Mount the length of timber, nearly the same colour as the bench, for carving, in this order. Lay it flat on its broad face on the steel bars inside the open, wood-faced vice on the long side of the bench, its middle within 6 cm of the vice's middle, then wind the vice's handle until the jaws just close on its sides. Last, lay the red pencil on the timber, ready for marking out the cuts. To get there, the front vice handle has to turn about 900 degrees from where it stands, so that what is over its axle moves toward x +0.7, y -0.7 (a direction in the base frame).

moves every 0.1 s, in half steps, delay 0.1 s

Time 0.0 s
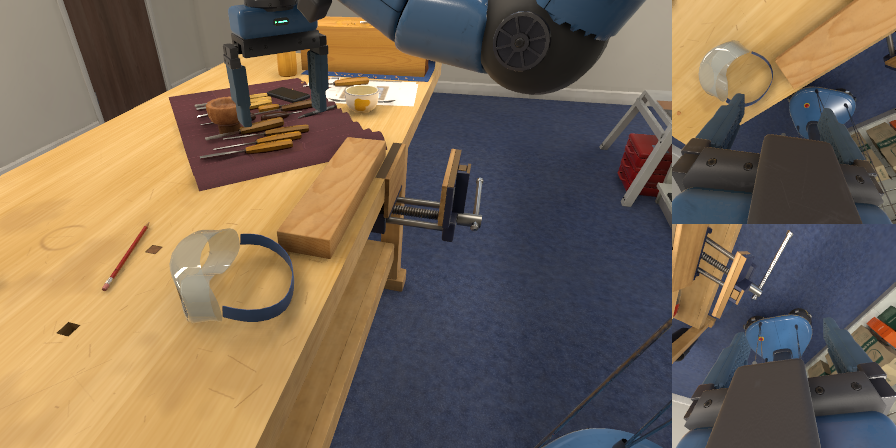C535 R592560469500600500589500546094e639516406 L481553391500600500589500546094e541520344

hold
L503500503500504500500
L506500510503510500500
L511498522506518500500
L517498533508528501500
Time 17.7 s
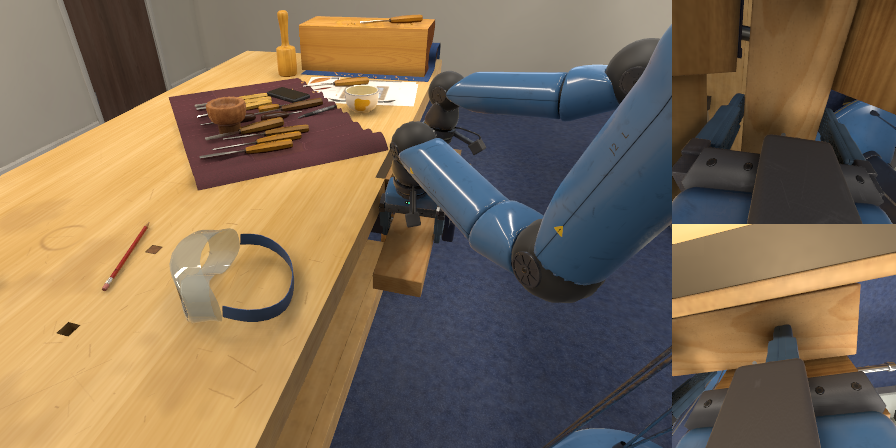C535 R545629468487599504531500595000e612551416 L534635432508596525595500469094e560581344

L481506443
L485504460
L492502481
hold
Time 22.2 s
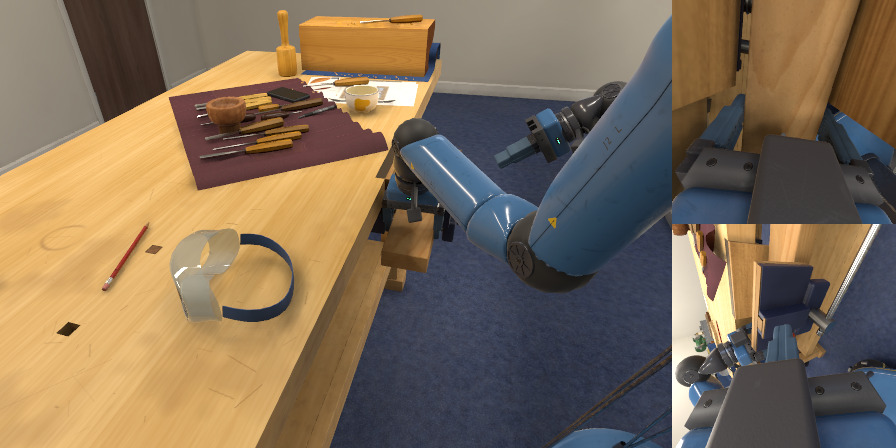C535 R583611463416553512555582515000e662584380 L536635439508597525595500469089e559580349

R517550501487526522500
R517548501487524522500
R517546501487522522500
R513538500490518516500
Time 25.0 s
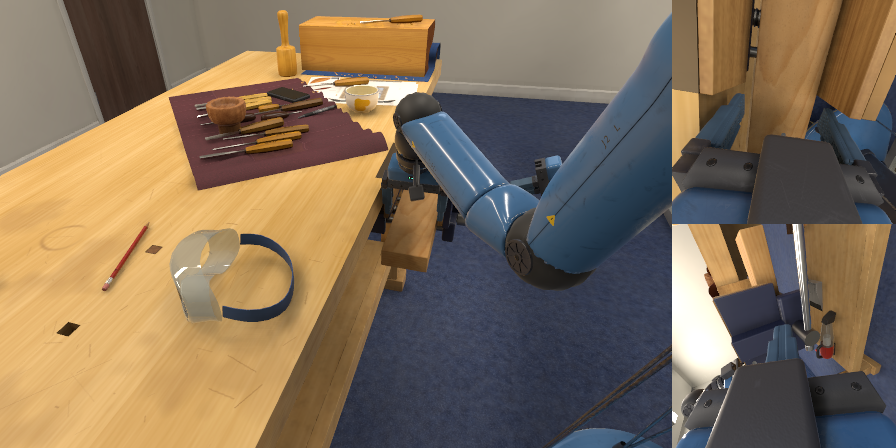C535 R584629465411537528535593489000e664585377 L536619439508596525595501469094e559579351

R450532524500500497500 L498402501503500500500
R462546532498500491500 L498400504510500502500
R476566528494500484500 L481410495511498504500
R487586513491500476500 L448432481507496505500
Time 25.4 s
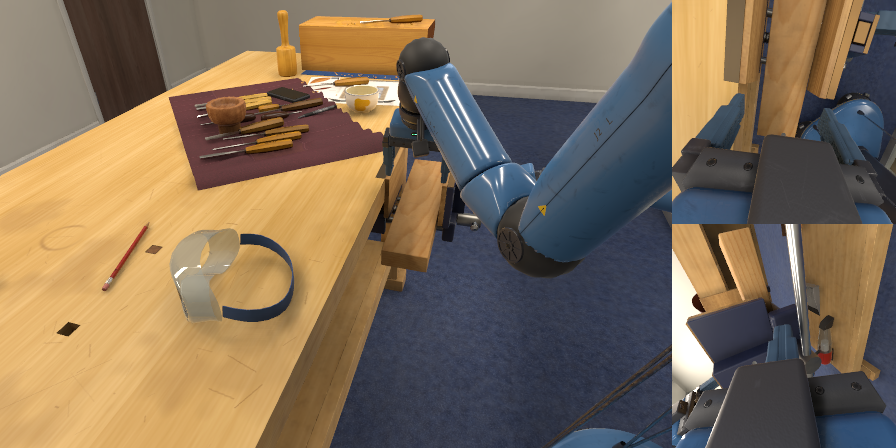C535 R575639470414543527540590487000e657583388 L534598439506595531595504470094e557578354

R489596491492502472500 L419460469502494506500
R483594464492502472500 L404486463497494505500
R475576440493500480500 L400498461494494505460
R472546419495500488500 L400502461494492505460
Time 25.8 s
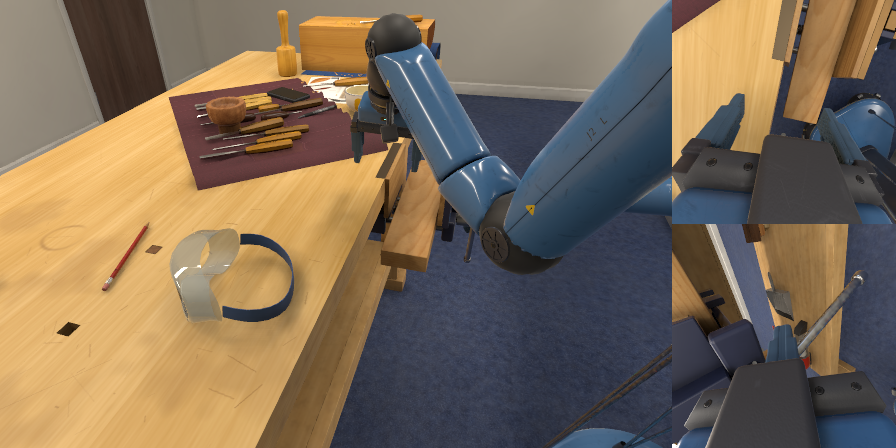C535 R571657464423558525556581482000e653581392 L515592431501595530596507474094e550576354

R471512409497500497500 L400500461495492507460
R471476407502498506500 L400500459494492508500
R476438421506498516500 L400500459494492508460
R482410442508500525500 L400500459495492507460
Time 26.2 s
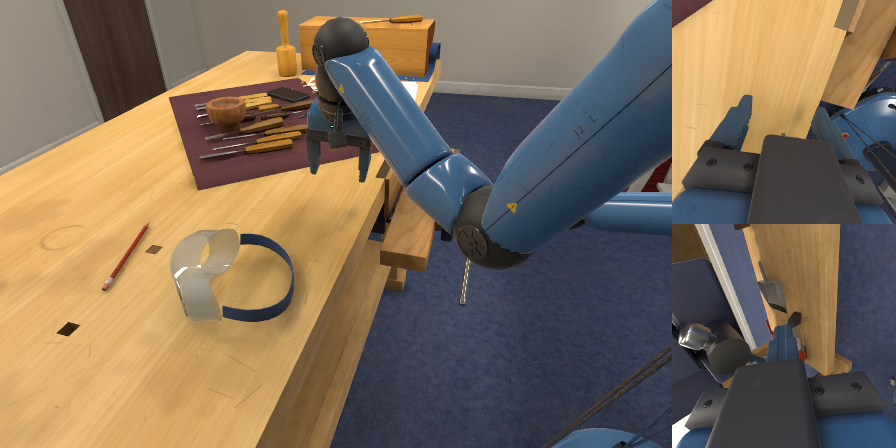C535 R566654447421556525553583483000e659584378 L493593422495597525597511479062e542574354

R492396475510500528500 L400498459495494507472
R502392509512500529500 L402500457495494507500
R512400542510500528500 L400500459495492507500
R522420567508500522500 L400500459495492507500
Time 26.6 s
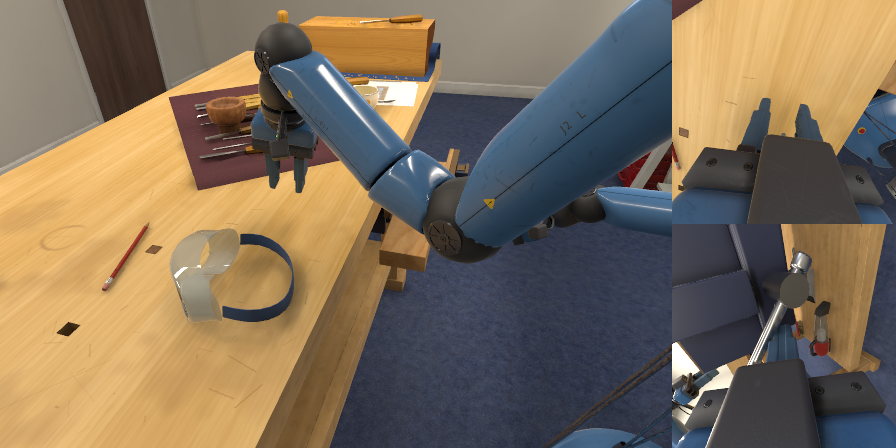C535 R566634447412538528536593488000e665585371 L471593413490597521598514484034e532570353

R528452586506500513500 L401498460495492507500
R530490595503500503500 L401498460494492508500
R527528592498500491500 L401500460492492506500
R522562576495502481500 L403500462495492507500
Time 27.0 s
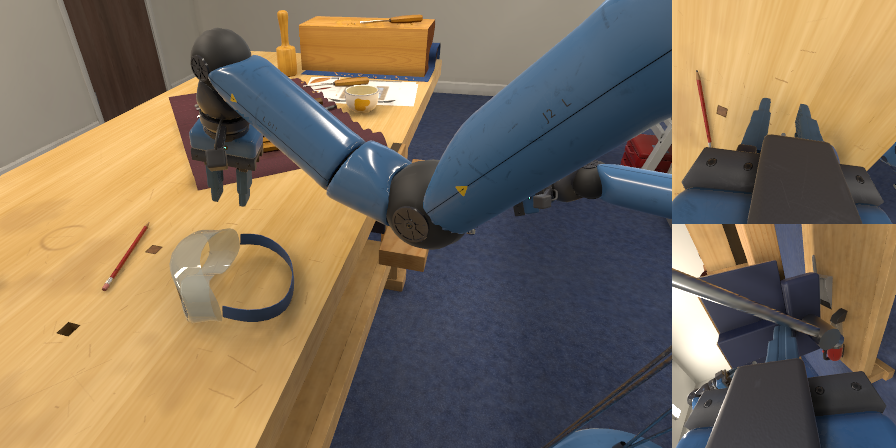C535 R571631465411535528533594490000e659584382 L449593403484597516598517489034e521563353

R511586548492502475500 L403500462495492507500
R501600517490500472500 L403500462495494507500
R492600484490500472500 L403498462495494507500
R483588454491500474500 L403498462495492507500
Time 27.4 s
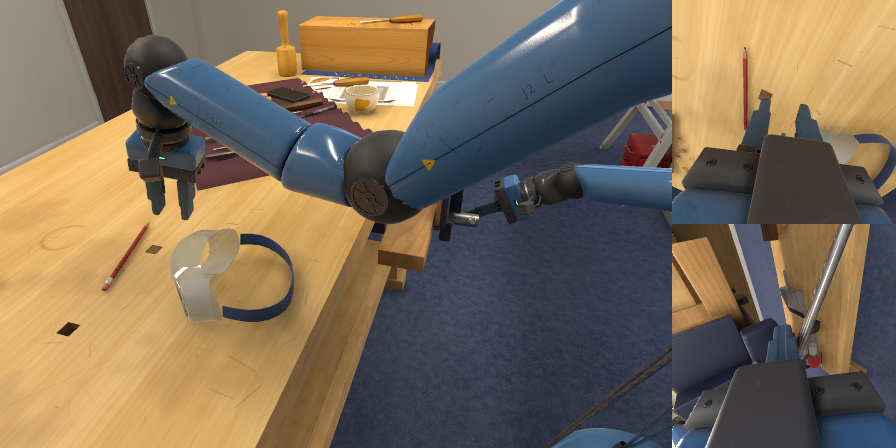C535 R572651470419553526550585484000e653581394 L427593394480597512598521493034e509553352

R475564430495500481500 L418498467495494507500
R470534411497500490500 L441498476497496505500
R470498405500500500500 L466498487
R471462409503498510500 L486498493498498501500
